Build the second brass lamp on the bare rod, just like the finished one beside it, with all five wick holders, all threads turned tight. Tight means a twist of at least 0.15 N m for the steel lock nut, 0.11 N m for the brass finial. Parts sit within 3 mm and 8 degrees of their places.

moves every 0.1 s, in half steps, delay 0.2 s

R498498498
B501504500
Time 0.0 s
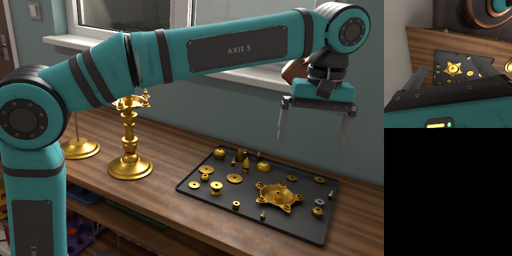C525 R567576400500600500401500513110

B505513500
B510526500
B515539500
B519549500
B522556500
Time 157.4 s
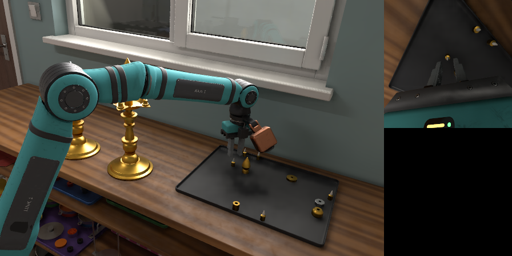C525 R548644502500600500592500538028

hold
R496496500
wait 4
R498514499
R498532499
R498548499
R497550497
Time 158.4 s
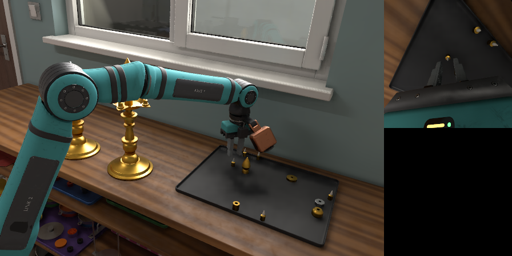C525 R547645503500600500592500538028

R497534497
hold
R498504499
R498498499500500500472
R498498499
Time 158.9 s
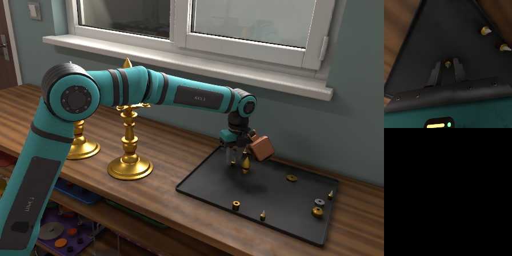C525 R547652503500600500592500538028

hold
hold
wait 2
R498478499
R496456498
R484426502
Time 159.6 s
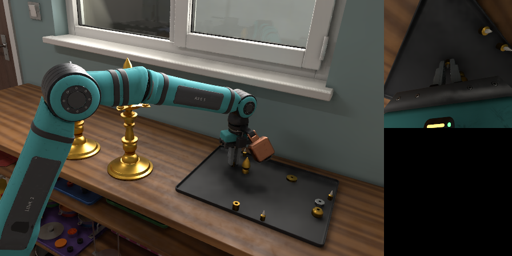C525 R547652503500600500592500538012

R465406505500498500500
R439392511
R416390515500496500500
R398394520500496500500
R391398521500494500500
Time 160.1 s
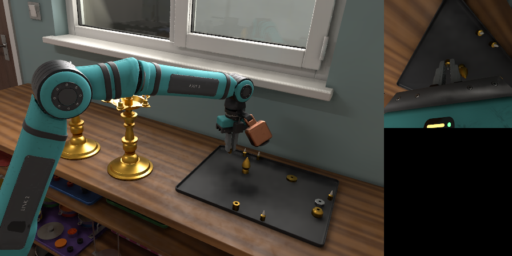C525 R538633505500600499592500539012

R387402523502494501500
R386406526502494501500
R384408528502494501500
R380412530500494500500
R380414534499494502500
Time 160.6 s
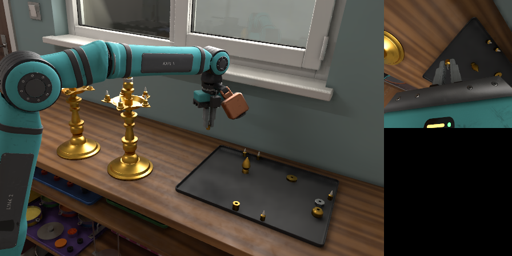C525 R517615509501600500590499543012

R379418535499494502500
R380420539501494503500
R378424541502494501500
R376426544502494501500
R374428547
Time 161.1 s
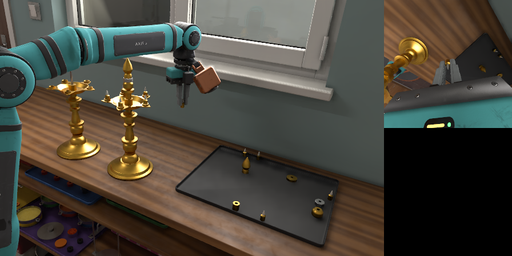C525 R491598518501600500588499547012

R372432545500494500500
R370436546
R368442544501496503500
R365446543501496503500
R363452542
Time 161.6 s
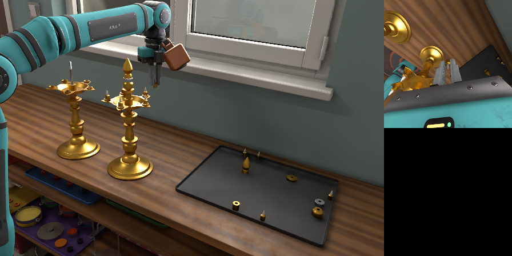C525 R468586527501600499587499549012

R362456540
R358464533
R357470527502502501500
R353482518502504501500
R351490513502506501500
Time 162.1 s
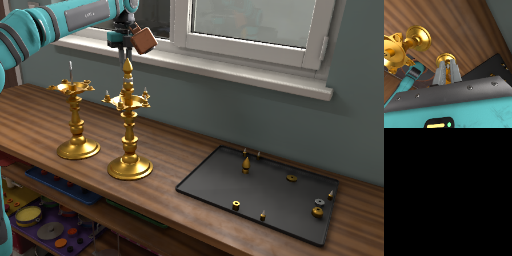C525 R440578534501600500587499550012

R349502501501510503500
R352508495499512502500
R352518488499512502500
R356522486500512500500
R370530487501512503500
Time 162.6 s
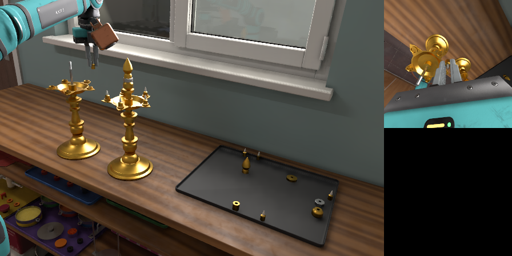C525 R407579535501600499590499543012

R393534487501510503500
R432538491
R465538496
R488528497
hold
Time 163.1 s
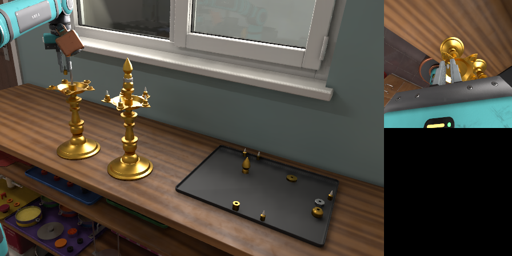C525 R390586533500600500592500539012

hold
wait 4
R501500498
hold
hold
hold
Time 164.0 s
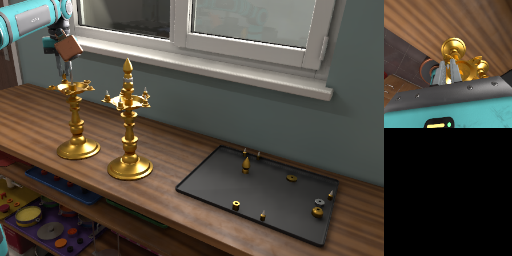C525 R390587533500600500592500539012

R499498497500502500500
R500500496
R500502496
R500504496
R499506497
R499508497
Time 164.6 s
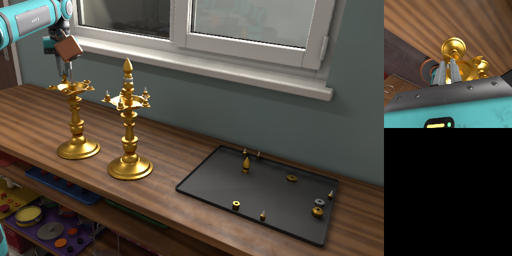C525 R390588533500600500593500538012

R501508498
R501508498
hold
hold
hold
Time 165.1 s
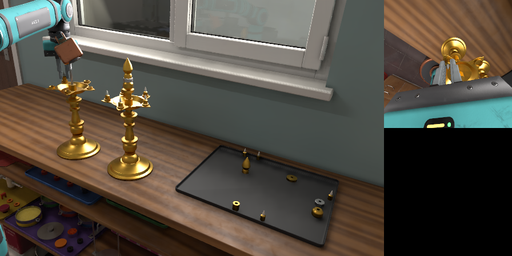C525 R390590533500600500593500538012

hold
R499498497501500498515
hold
hold
hold
R501488498
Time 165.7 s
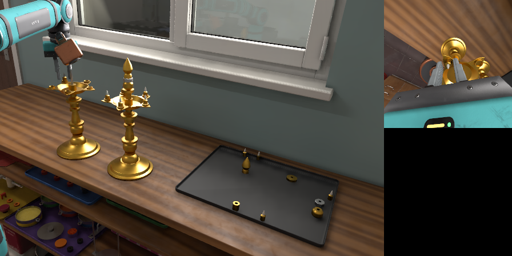C525 R390590533501600500593499538027

R501470498
R509450499
R525432497502502501500
R554426496502506501500
R588426497504510502500
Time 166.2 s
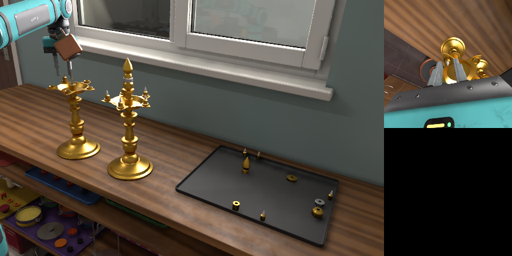C525 R392582533501600500593499537027

R615432496504514501500
R632442496504516501500
R638450493504516501500
R640456490506516502500
R642464483506518500500
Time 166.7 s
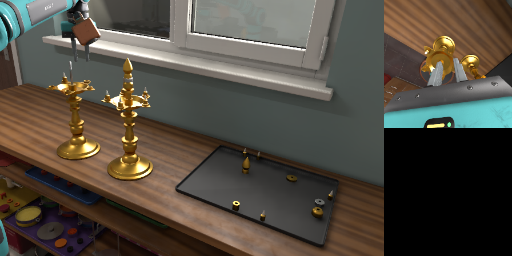C525 R413571533499600502596500529027

R643472476506518500500
R641482467506518499500
R639492456506518499500
R635502444508518499500
R630512435508518499500
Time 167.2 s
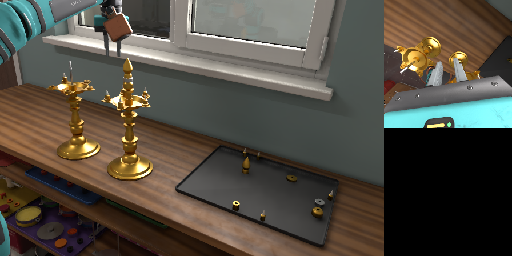C525 R441566528498600507598500518027

R625522427508518499500
R618530421508518499500
R614538415508516498500
R611542414508516498500
R609546412508516498500
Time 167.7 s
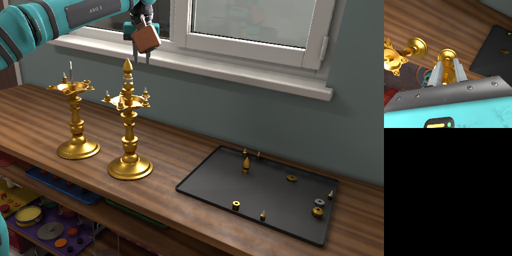C525 R469571512499599514600500505027

R606550411508518498500
R604554412508518497500
R602558411508518497500
R601562412508516497500
R599564413508516499500
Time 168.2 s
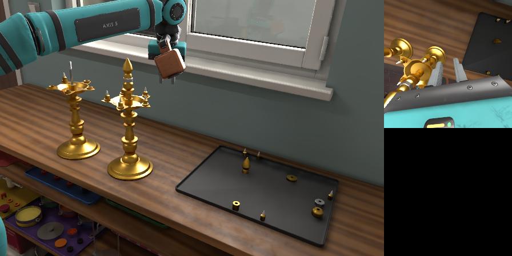C525 R491582495501598520600500493027

R597566414508516498500
R595570413508518498500
R594570414507518496500
R594572413507518496500
R593572411507518496500
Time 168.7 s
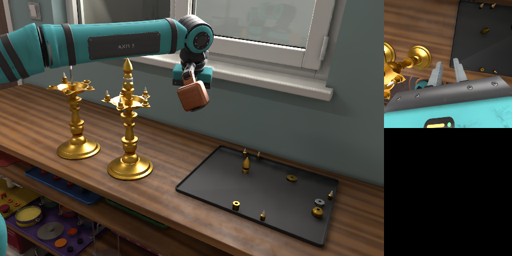C525 R509594480504597525598501483027

R594574412508516497500
R592574411507516497500
R591574412507516497500
R591574410506518495500
R590574410506518495500
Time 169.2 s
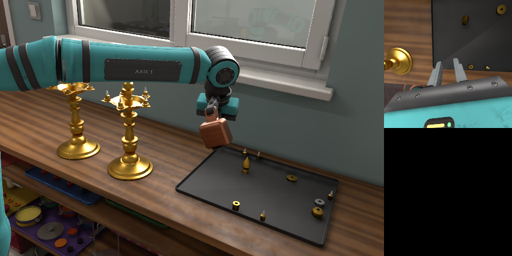C525 R529609462508595530596500472027

R588574409507516496500
R588578409507516496500
R588578410507516496500
R588580411507516496500
R579578420505514497500
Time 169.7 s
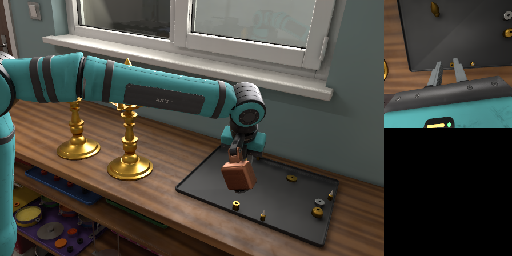C525 R547625444514593534592500461027

R566574430505512496500
R545566451502510496500
R523558471
R508544488
hold
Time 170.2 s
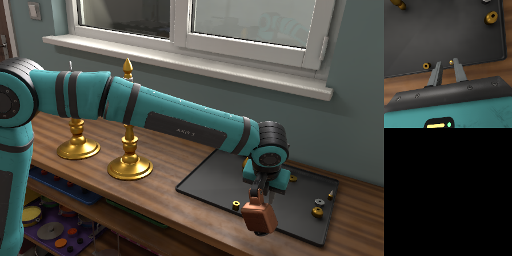C525 R560640431519591536589500454027

hold
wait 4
R496496498
hold
hold
R497514500
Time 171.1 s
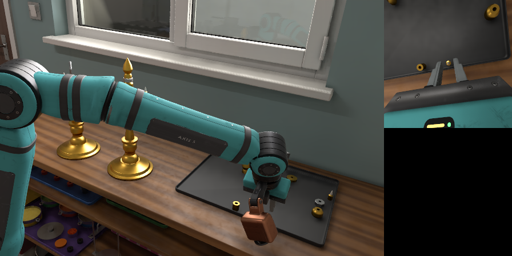C525 R561643431520592535588499453027

R497532500501500502500
R497548500
R497550500
R497534500
R497518500
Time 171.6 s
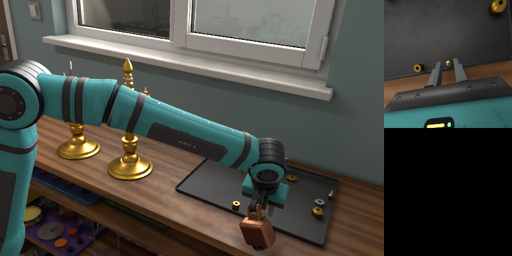C525 R560650431519591536588500453027

hold
R499498498500500500473
hold
hold
hold
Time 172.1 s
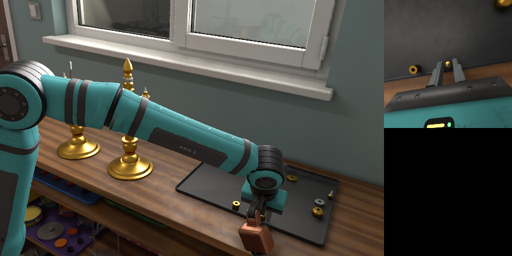C525 R560652431519592536588500453013

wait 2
R499478498
R497458500
R486430509502494499500
R471414524502490499500
R449404548502480499500
